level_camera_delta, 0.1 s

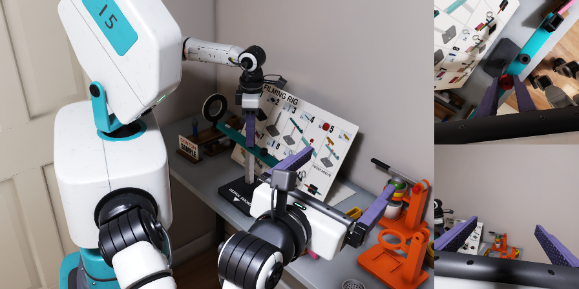R 191 434 611, 61 7 79, 78 11 -62, 128. L 89 755 1248, 0 100 0, -11 0 -99, 30. Base. Camera 976, -1 53 85, 100 2 0

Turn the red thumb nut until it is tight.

R500500500 L500500501501553500490 B500500500
